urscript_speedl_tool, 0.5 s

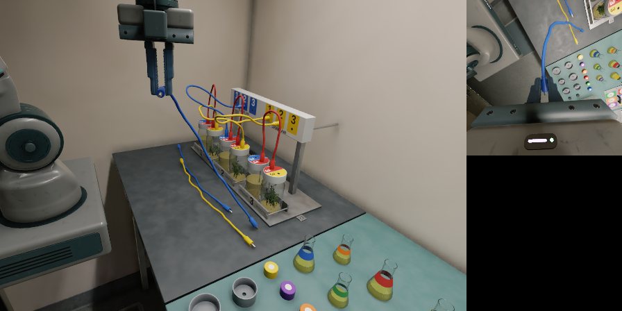R -119 93 450, 0 100 -6, 99 0 13, 12. Base. Camera 495, 3 43 90, 100 -6 0

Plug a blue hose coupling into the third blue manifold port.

speedl(in_tool([0.116, 0.063, -0.047, -0.07, 0.00, -1.19]), a=5)
rq_move(255)
set_base([0.000, 0.000, 0.000])
